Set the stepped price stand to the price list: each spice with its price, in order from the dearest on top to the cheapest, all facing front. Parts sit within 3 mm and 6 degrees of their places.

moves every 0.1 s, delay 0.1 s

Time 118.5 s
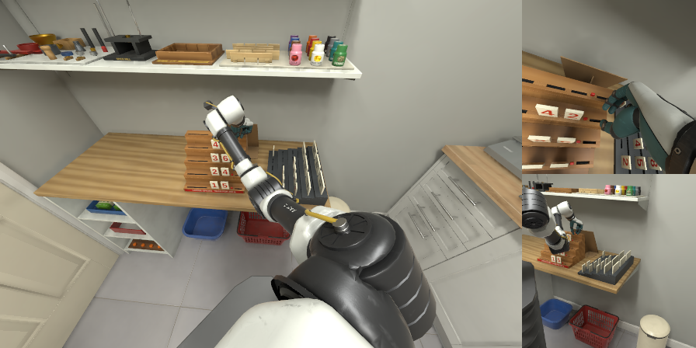C546 R481614418486599509543498590018t515531624i524563625m506564626r490540566l478539559e510605327 E455546

R557509494497527497500
R557509495497527497500
R557510496497528497500
R556511497497527497500
R556512497497527497500
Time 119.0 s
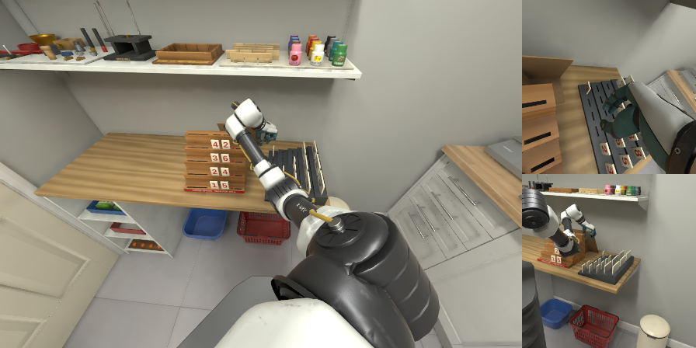C546 R510619416495599509579499561018t515531624i524563625m506564626r490540566l478539559e523605329 E455546

R556513497496527497500
R556514497497527497500
R555515497497526498500
R554516496497525498500
R551515495498523498500
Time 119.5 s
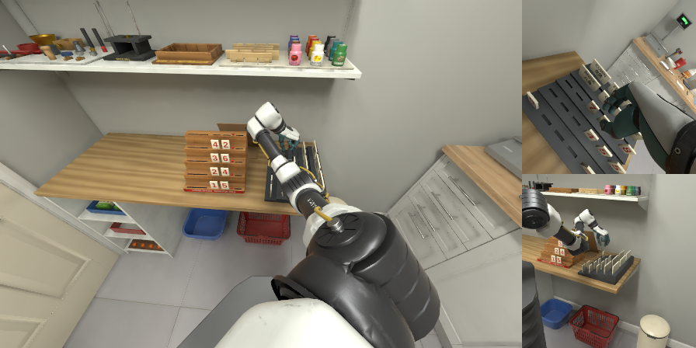C546 R535627416501600504597498524018t515531624i524563625m506564626r490540566l478539559e532601332 E455546

R546515494498520497500
R538515493498516498500
R527513494499510499500
R515510496500505499500
R507507497
